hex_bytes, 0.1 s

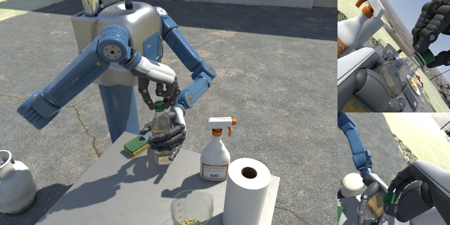R -59 501 770, 0 100 -1, 93 1 37, 28, tips 25 40 177, 34 92 178, 9 87 177, -14 61 79, -32 60 72. L -96 626 733, -80 5 -60, -60 -2 80, 30, tips 21 -20 176, 29 -77 177, 6 -66 176, -17 -75 172, -40 -146 146. Camera 781, -3 58 82, 100 5 0

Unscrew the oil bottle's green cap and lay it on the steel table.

8008008007F8816632E7E800800800800800800800800800800800800800800800800800800800800800E40800800800800800800800800800800800800800800800
